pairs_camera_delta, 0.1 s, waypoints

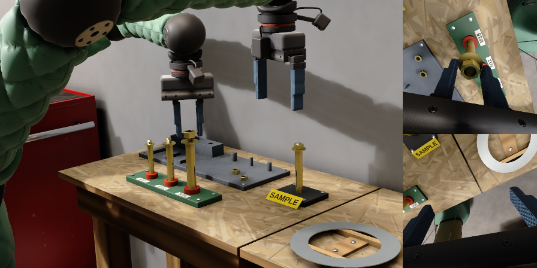R 140 -66 1223, 4 97 26, 44 21 -87, 110. L -26 -7 1448, 4 96 26, -100 5 -3, 33. Camera 506, -5 -97 -26

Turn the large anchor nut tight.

R: position x=+0 y=+0 z=+0 | L: position x=-1 y=+0 z=+0 rotation rx=-2.1 ry=-49.5 rz=-13.3
